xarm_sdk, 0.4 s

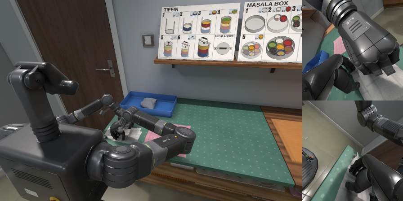R 382 19 796, 0 2 -100, -1 100 2, 29, tips 14 16 125, 21 60 126, 4 59 126, -12 56 122, -28 61 109. L 486 10 795, 0 -2 -100, -1 100 -2, 37, tips 14 -14 124, 21 -67 125, 4 -66 125, -13 -56 121, -27 -62 109. Base. Camera -196 -424 1509, 78 29 -55, 30 -95 -7
right.set_servo_cartesian([381.9, 18.9, 795.9, 179.1, 0.1, -179.6])
right.set_gripper_position(258)
right.move_thumb(14.4, 15.5, 124.8)
right.move_index(21.4, 60.2, 126.2)
right.move_middle(4.2, 59.2, 125.6)
right.move_ring(-12.4, 56.3, 121.8)
right.move_little(-27.6, 61.2, 109.4)
left.set_servo_cartesian([486.1, 10.4, 795.0, -179.0, 0.2, -179.2])
left.set_gripper_position(328)
left.move_thumb(14.2, -14.1, 124.3)
left.move_index(20.6, -66.6, 125.1)
left.move_middle(4.3, -65.8, 125.4)
left.move_ring(-12.6, -56.5, 121.5)
left.move_little(-27.5, -62.2, 109.3)
base.move(0.0, 0.0, 0.0)

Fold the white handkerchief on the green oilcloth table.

right.set_servo_cartesian([382.5, 18.8, 793.0, 178.9, 0.0, -179.6])
right.set_gripper_position(144)
right.move_thumb(15.2, 18.6, 124.7)
right.move_index(20.6, 48.4, 125.5)
right.move_middle(4.2, 50.0, 125.7)
right.move_ring(-12.4, 47.2, 121.9)
right.move_little(-27.7, 51.3, 109.5)
left.set_servo_cartesian([485.8, 9.8, 791.5, -178.8, 0.0, -179.3])
left.set_gripper_position(153)
left.move_thumb(15.2, -16.0, 124.2)
left.move_index(20.6, -59.4, 125.3)
left.move_middle(4.3, -57.7, 125.3)
left.move_ring(-12.6, -47.9, 121.8)
left.move_little(-27.6, -54.0, 109.4)
base.move(-0.1, -0.1, 0.0)
